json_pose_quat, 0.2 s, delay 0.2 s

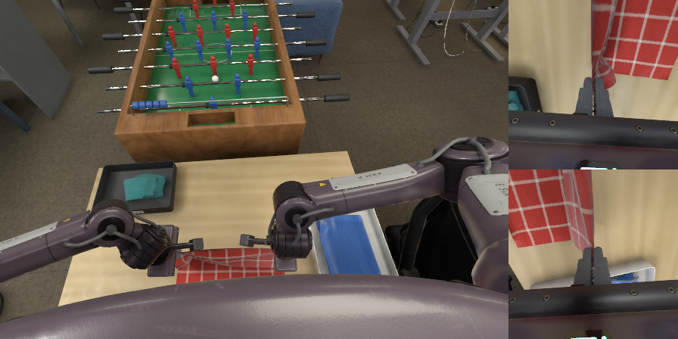R 279 -86 141, 15 -1 -99, 99 -6 15, 2. L 291 193 138, 16 -1 -99, -99 6 -16, 2. Base. Camera 123 -4 815, 52 -4 -85, -7 -100 0
{"right": {"position": [0.279, -0.086, 0.141], "rotation": [0.055, 0.726, 0.683, 0.051], "gripper": 0.002}, "left": {"position": [0.291, 0.193, 0.138], "rotation": [0.053, -0.683, 0.726, -0.060], "gripper": 0.002}, "base": [0.000, 0.000, 0.000]}

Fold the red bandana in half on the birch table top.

{"right": {"position": [0.306, -0.088, 0.118], "rotation": [0.055, 0.726, 0.684, 0.052], "gripper": 0.000}, "left": {"position": [0.326, 0.191, 0.118], "rotation": [0.051, -0.683, 0.726, -0.057], "gripper": 0.004}}
